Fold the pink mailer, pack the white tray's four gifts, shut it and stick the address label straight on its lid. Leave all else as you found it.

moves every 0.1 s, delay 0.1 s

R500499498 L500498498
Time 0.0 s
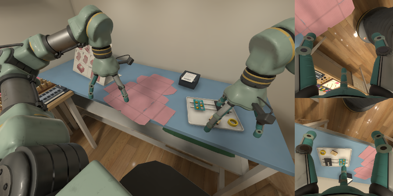C541 R564580314500600500421500562142t500418647i571541647m429541647e607531259 L462578351500600500579500438142t500582647i571459647m429459647e398543335 E537541

B501503502
B503510507
B507520513
L498501502 B511531520
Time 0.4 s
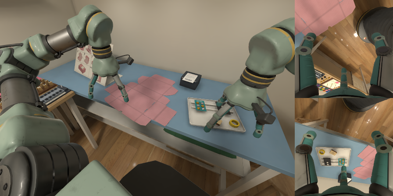C541 R563580314500600500421500562142t500418647i571541647m429541647e607531259 L462577352500600500579500438142t500582647i571459647m429459647e398543336 E537541

B514541526
B516550532
B518556536
R498498499 B519561540
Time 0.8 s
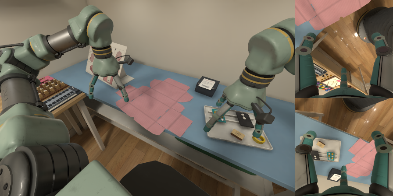C541 R563580314500600500421500562142t500418647i571541647m429541647e608531256 L462578352500600500579500438142t500582647i571459647m429459647e401543334 E537541

B520564542
B520565542
B520564542
B519562540
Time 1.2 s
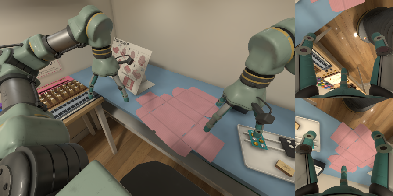C541 R563580314500600500421500562142t500418647i571541647m429541647e609531255 L462578351500600500579500438142t500582647i571459647m429459647e402543333 E537541

B518557537
B516551533
B514543528
B511534522
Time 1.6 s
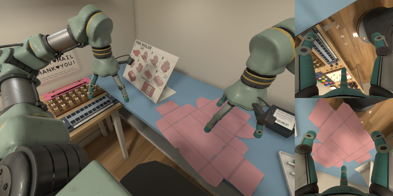C541 R564580313500600500421500562142t500418647i571541647m429541647e610531255 L462578351500600500579500438142t500582647i571459647m429459647e401543333 E537541

B508523515
B504512508
hold
hold
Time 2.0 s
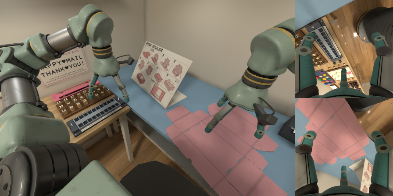C541 R564580313500600499421500562142t500418647i571541647m429541647e609531257 L463578350500600500579500438142t500582647i571459647m429459647e400543334 E537541

hold
hold
hold
hold
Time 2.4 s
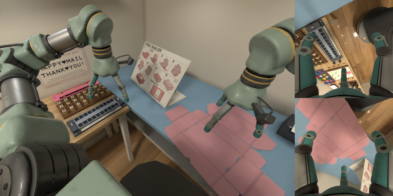C541 R563580314500600500421500562142t500418647i571541647m429541647e607531260 L462578351500600500579500438142t500582647i571459647m429459647e398543335 E537541

L500498498
hold
hold
hold
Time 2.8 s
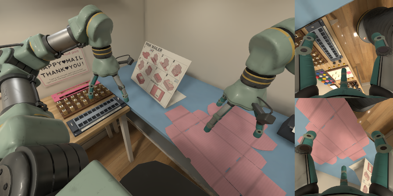C541 R564580314500600500421500562142t500418647i571541647m429541647e607531259 L462578351500600500579500438142t500582647i571459647m429459647e398543335 E537541

hold
hold
E490500
E465501
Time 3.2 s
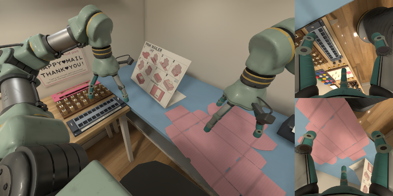C541 R563580314500600500421500562142t500418647i571541647m429541647e607531259 L462578351500600500579500438142t500582647i571459647m429459647e398543335 E537541

E431501
E401502
E384502
E387502
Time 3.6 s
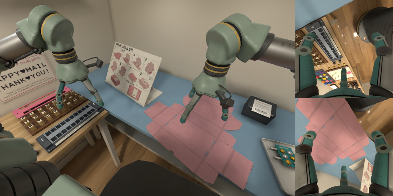C541 R539580328500600500408500539142t500418647i571541647m429541647e595531288 L431578337500600500592500462142t500582647i571459647m429459647e374543304 E522541

E410501
E444501
hold
hold
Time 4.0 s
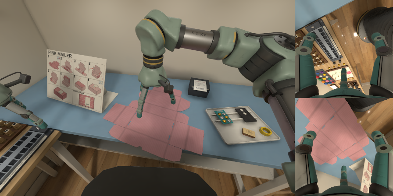C541 R501580337500600500400500503142t500418647i571541647m429541647e568531319 L397578307500600500600500497142t500582647i571459647m429459647e355543256 E501541

hold
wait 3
R501500499 L501499499
R501505499e499507500 L501505499e500506502
R501514499e499516500 L501514499e500515502
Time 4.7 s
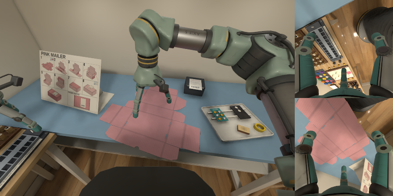C542 R499580337500600500400500501142t500418647i571541647m429541647e567531320 L395578305500600500600500499142t500582647i571459647m429459647e355543253 E500541

R501524499e499525501 L501523499e500524501
R501529499e499529501 L501528499e500527501
R501529499e499529501 L501528499e500527501
R501524499e499526500 L501524499e500525501
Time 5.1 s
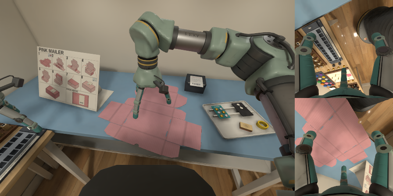C542 R499581337500600500400500501142t500418647i571541647m429541647e567531320 L395579305500600500600500499142t500582647i571459647m429459647e355542253 E500541

R502515499e499519499 L501515498e501520502
hold
hold
hold
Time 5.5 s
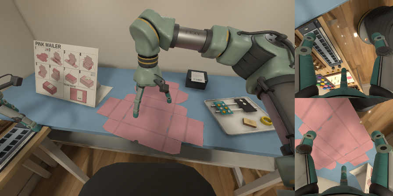C542 R499580337500600500400500501142t500418647i571541647m429541647e567531320 L395577305500600500600500499142t500582647i571459647m429459647e355543253 E500541

L501499499
hold
hold
hold
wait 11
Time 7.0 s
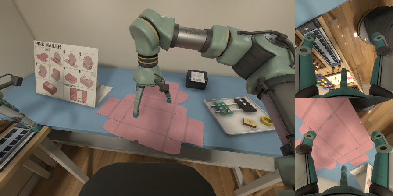C542 R499580337500600500400500501142t500418647i571541647m429541647e567531320 L395578305500600500600500499142t500582647i571459647m429459647e355543253 E500541

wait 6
R506503501500495500500 L510501502500490500500t500495500i496503500m504503500
R511507503500489500500 L518503505500479500500t500488500i489506500m511506500
R515511505500485500500 L526505507500471500500t500488500i490506500m510506500
R516512506500483500500 L527505508500468500500t500491500i491505500m509505500
R516512505500483500500 L527505508500468500500t500494500i490505500m510505500
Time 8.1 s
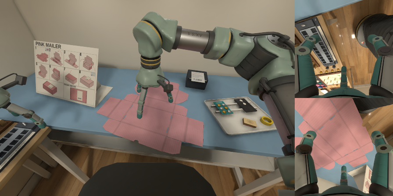C542 R502582338500600500400500492142t500418647i571541647m429541647e569532320 L400579306500600500599500517126t500571647i561465647m439465647e356542257 E500541

R516511505500483500500 L527505508500467500500t500495500i490505500m510505500
R516511505500483500500 L527505508501467500500t500495500i491505500m509505500
R517511506500484500500 L527505507501467500500t500493500i491506500m509506500
R517511506500483500500 L527505507500468500500t500492500i490506500m510506500
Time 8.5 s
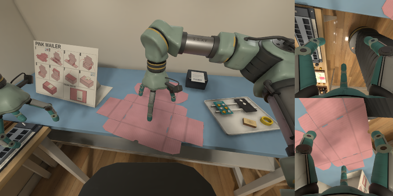C542 R506586340500600499404500473142t500418647i571541647m429541647e573534319 L409581309500600500585500552104t500563647i550470647m450470647e358541264 E500541

R517511506500484500500 L527505507500468500500t500492500i490506500m510506500
R516511505501483501500 L527505508500468500500t500492499i490506495m510506495
R516512505501483501500 L527506508500467500500t500492500i490506491m510506491
R516512505500483500500 L527506508500467500500t500492500i489506487m511506487
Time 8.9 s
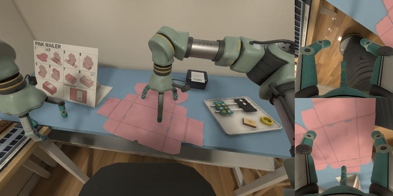C542 R512590342500600499411500455142t500418647i571541647m429541647e578535318 L417583312500600500561501580079t500553647i538478646m462478646e362540273 E500541

R516511506500484500500 L527506508500467500500t500488494i490506490m510505490e514502527
R516511506500484500500 L527505508501468500500t500488491i497502494m503502494e513502525
R517511506500484500500 L527505508501468500500t500489488i497502498m503502498e514502525
R516511505500483500500 L527505507501468500500t500489493m501501500
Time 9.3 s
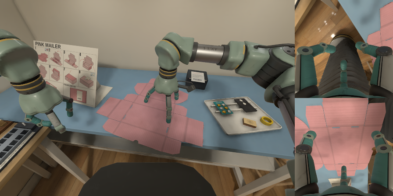C542 R517595344500600500421500438142t500418647i571541647m429541647e582537317 L426586315500600500527501596051t500539641i526485633m474485633e366541281 E500541

R516511506500483500500 L527506507500467500500t500492499i493504497m507504497
R516512506501483500500 L527506508500467499500t500504504i499500500m501500500
R516512506501484500500 L527506508500467499500t500503500
R517513505501484500500 L528506508501468500500t500499496
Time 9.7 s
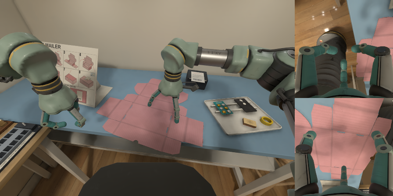C542 R522599347500600500435500424142t500418647i571541647m429541647e586539316 L435588317500600500489500599039t500531637i522487631m478487631e372542290 E500541

R517514505500484500500 L529506507501468500500t500495495
R516517505500483500500 L532508506501468500500t500495497i494504497m506504497
R515519506500484500500 L535510506502468499500t500491496i486508492m514508492
R513521505500487500500 L542513505504468499500t500499500i502499501m498499501
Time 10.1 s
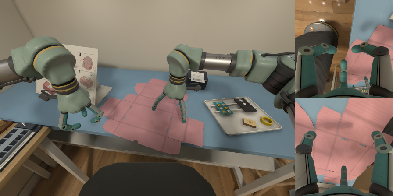C542 R527604349500600500451500413142t500418647i571541647m429541647e589541315 L444590320500600501454499589039t500529633i523487632m477486632e379545299 E500541

R510522503500490500500 L548516504506470499500t500502501
R506521501 L554520501508475499500
R503519499 L558524497511482499500
R501516499 L560527493513492500500
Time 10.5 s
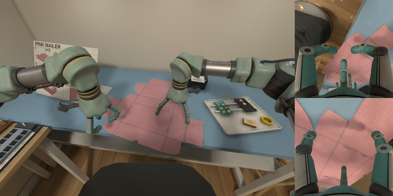C542 R531612350500600500463500407142t500418647i571541647m429541647e591545315 L459596322500600506426496567039t500528633i523486632m476486632e391551309 E500541

R500513499 L560528489515501501500
R500511499 L556527487515507501500
R500509499 L551525487515509501500
R500509499 L542521489512509501500e548505515
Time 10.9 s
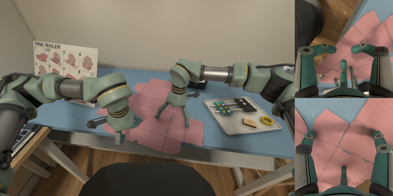C542 R531617350500600500463500407142t500418647i571541647m429541647e591548315 L479605320498598522423485562041t500528633i525486632m475485633e412556320 E500541

R500511499 L532516492509507501500e539498510
R500512499 L519509496505505500500e521494505
Le509495502
Ri498499501
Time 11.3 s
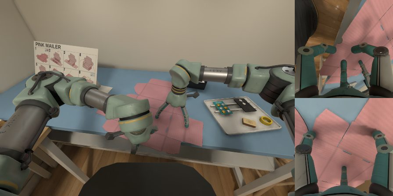C541 R531617351500600500463500407142t500418646i572542646m429542646e591549316 L491612318500594533429476567041t500528633i525486632m475485633e427556325 E500541

Rm500498500
hold
L500499500
Ri497498502m499498501
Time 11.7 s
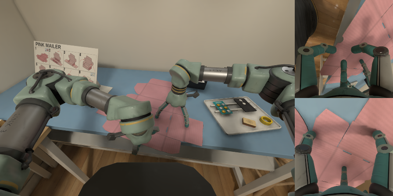C541 R531617351500600500463500407142t500418646i572542646m429542646e591549316 L491612318500594534430476567041t500528633i525486632m475485633e427555325 E500541

L500500500501500500500
Rm499497501 L500503500507500497500
Ri496498502e499507501 L500507499513501494500e500495500
L500511499516501491500e501492500
L501513499516502491500e511469500
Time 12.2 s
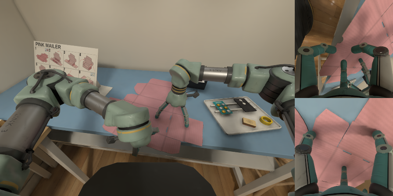C541 R531617351500600500463500407142t500418646i572542646m429542647e591548316 L492613318504591542429473565041t500528633i525486632m475485633e427555325 E500541

Ri496497502m500497501 L501516500512501493500e519460500
Rt500501501 L501519503e519463500
Ri495497502m500496501 L502515506e513480499
L503509511e503492499
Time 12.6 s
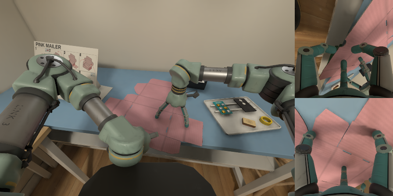C541 R531617351500600500463500407142t500418647i572541646m429541647e591548316 L492619319511584554428470562041t500528633i525486632m475485633e433545325 E500541

L504502511
L503498510
Ri495497502 L503494507499501500500
L502490504498502501500
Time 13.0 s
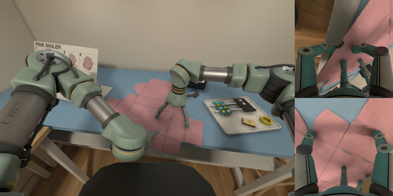C541 R531617351500600500463500407142t500418647i572541646m429541647e591548316 L494620322511584553428470562041t500528633i525486632m475485633e433542325 E500541

Ri494497502m500496500 L501487502497503502500
L501484502496504502500
L502483504494505503500
Rt500502500i494497503 L503481506493505503500i498501499
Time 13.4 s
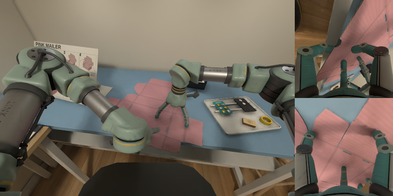C541 R531617351500600500463500407142t500417647i572541646m428541646e591548316 L494616323511586550430471566043t500528633i526485633m475485633e431540324 E500541

L504481508492505503500
Ri493496503 L505480510491505503500i497503498
Ri493496504m501496502 L506481512493506503500i496503498
Rt500502501 L507481515496506502500i496503498
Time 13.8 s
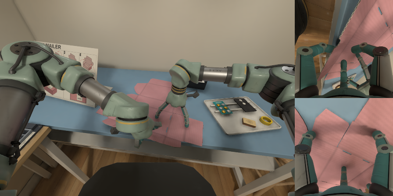C541 R531617351500600500463500407142t500418646i572542646m428541646e591548316 L496610325511591541436475572043t500528633i527484634m475485633e427536323 E500541

L505483518498506502500
Ri493496503 L502484522500506501500i495503497
L497487526500506502500e489491495
Rt500502502 L493491530500507501500e485495495
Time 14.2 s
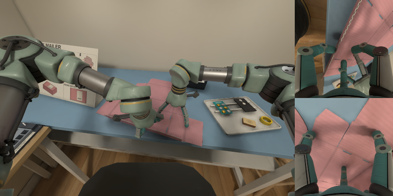C541 R531617351500600500463499407142t500418646i572542647m428541647e591548316 L497605331511592538442475577042t500528633i525485633m475485633e425532322 E500541

Ri493495503 L490495532500507502500i497504498
Ri492495503 L489499533500507501500
Rt500503501m502496501 L489503532501506501500
L490506530502506501500
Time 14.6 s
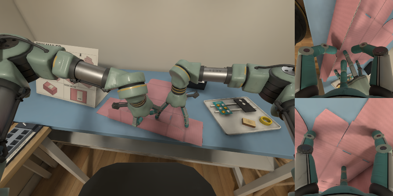C541 R531617351500600500463500407142t500417647i572541647m429541647e591548316 L494604342513592537448474582040t500528633i523486631m475485633e420531320 E500541

L492508527504506501500i499502500
L493509522506505500500i500501501
L496509517507504499500
Rm502496502 L499507511506503498500i501500502
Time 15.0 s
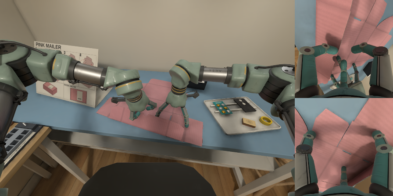C541 R531617351500600500463500407142t500418647i572541646m428541646e591548316 L492606351515590540454470583039t500528633i522488631m475485633e416534320 E500541

Ri491495503 L501505506504502499500i502500502
Li502500502
Rt500504501 L502497494498498501500i503500502
L504490482492495501500
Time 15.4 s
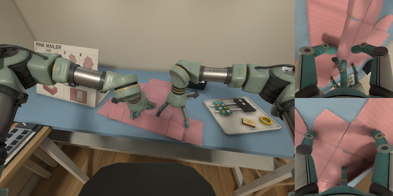C541 R531617351500600500463500407142t500417647i572541646m428541647e591549316 L492608353517588544455467583040t500528633i523487631m475485633e415536320 E500541

Rm503496502 L508487470487492502500i503499502
Ri490495504 L511488462483491503500i502498502
L502489466484496504500
L487487476486502505500i501498501e494486494
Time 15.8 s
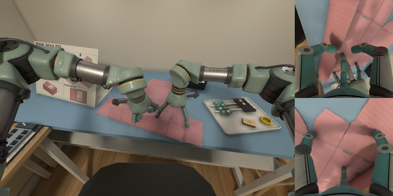C541 R531617351500600500463500407142t500418646i572542646m428541647e591548316 L494604343511594532449477583042t500528633i526486634m475485633e419533320 E500541

Ri490494504 L472485485489508505500i500499500
Ri490494505 L465483490490510505500i500499499
L472487493492508503500i499500499
Ri490493505 L484492496i499501499
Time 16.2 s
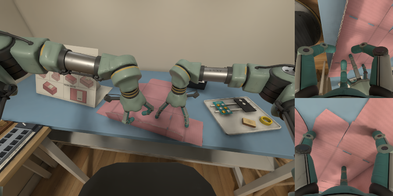C541 R531617351500600500463500407142t500418646i572542646m429541647e591548316 L486599337507598519457486589042t500528633i526485634m475485633e415528318 E500541

L494497498498502501500
Ri489493504m503495501 L499499500
hold
hold
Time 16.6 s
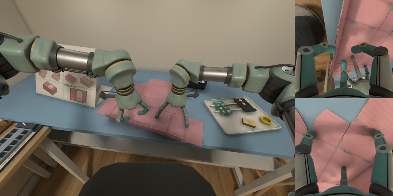C541 R531617351500600500463500407142t500418646i572541647m429541646e591548316 L483598336506598516459488591042t500528633i525486633m475485633e411527316 E500541

R500509499m504495502 L488497496500499502500t500505501i504497502m495498502
R500506499500499500500t500504502 L475494491501497504500t500508507i512493512m488493512
R500506502500497500500 L464492488501496505500t500520513i517490513m483490513
R499506506500494500500m504495503 L461491486501496506500t500527511i521488509m479488509
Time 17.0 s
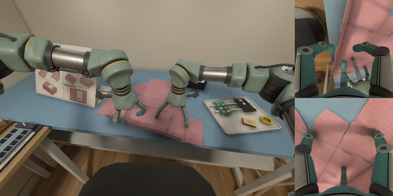C541 R531617351500600500464500407142t500418646i571541647m428541646e590548316 L478597334504599517458486590059t500535638i533481641m467481641e409526314 E500541

R498506510500491500500 L462491486501497506500t500526506i522487503m478487504
R498506512500489500500m505496503 L462491486501497506500t500526502i523486501m476487501
R498506512500489500500 L462492486501497506500t500523500i521488500m480489500
R498506511500489501500 L462492486501496506500m487492499
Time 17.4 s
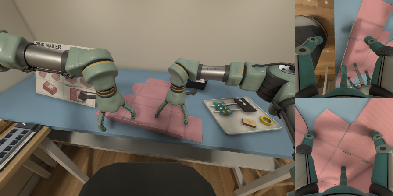C541 R530617354500600500472500404142t500418647i569542647m427539646e589548317 L465595330497598518456482588125t500570648i561464647m439465647e401522309 E500541

R498506511500489501500i493493503m507498502 L462491486501496506500t500508499
R497506511500488501500m507498502 L462491486501496506500t500504499i502499500
R497506511500488500500i494493503 L462491486501497506500t500502500e477490476
R496507511500489500500m506499502 L462491487501497506500t500499500
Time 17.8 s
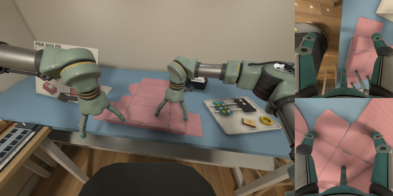C541 R530617358500600500483500401142t500419647i569541647m429539647e587547318 L452592326490598520453478586142t500583646i571459647m429459646e392519302 E500541

R496506510500489500500i495493503 L462491486501497506500t500499500
R496506510500489500500 L464492487501496506500
R496507510500489500500t500502500m505499502 L475494490
R496507510500489501500i496495502
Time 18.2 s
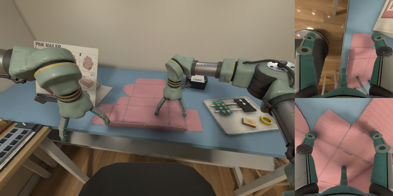C541 R528617362501600500494500400142t500420648i569539648m430541647e583547319 L439589322483596520452474583142t500582647i571459647m429459646e384517293 E500541

R498509506t500500499
R499511503t500499500i496496501m504498502
Ri497496501 L501499500
Rt500498500
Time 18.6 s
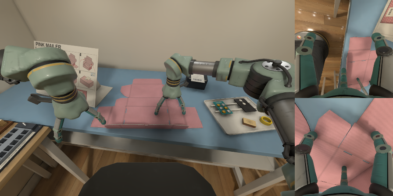C541 R527617364500600500501500400142t500421647i569541647m430542647e581547320 L437589321481596520451473583142t500582647i571459647m429459646e382516291 E500541

R501511499t500497500
Rt500497499i497495502m503497502
hold
Rt500496499i498495502m503497502
Rt500496499
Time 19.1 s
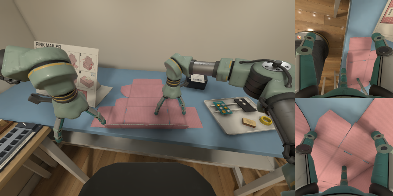C541 R527617364500600500501500400142t500420647i570541647m430542647e581547320 L437589321481596520451473583142t500582647i571459647m429459646e383516291 E500541

Rm502496502
Rt500496498m502497501
R501512500i498496502 L502499501
Ri499496501m501497500
hold
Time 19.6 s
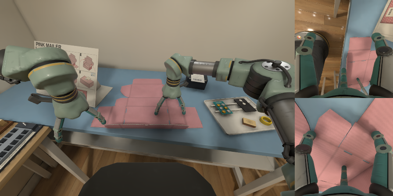C541 R527617364500600499501499400142t500418646i570541647m430541647e581547320 L437589321481596520451473583142t500582647i571459647m429459646e383516291 E500541

L501499500
hold
Rm500496501
L500508502
L499523506500501500500
L500539509500502500500
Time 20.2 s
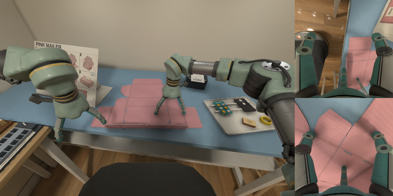C541 R527617364500600499502499400142t500418646i570541647m430541647e581547320 L437590322481596520451473583142t500582647i571459647m429459646e383516292 E500541

L502548509
Ri499495501 L503548513
Rm500497501 L502541519e509523519
Ri500495501 L501527530499500499500
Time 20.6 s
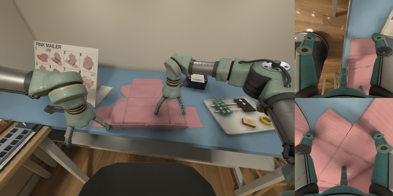C541 R527617364500600499502499400142t500418646i570541647m430541647e581547320 L438605325482596520453473584142t500582647i571459647m429459646e384525298 E500541

Rm499497501 L504510540496500497500
Rt500498500 L510498543492501495500
Ri500495502 L519493540487501492500m499501500
L529494530486501490500
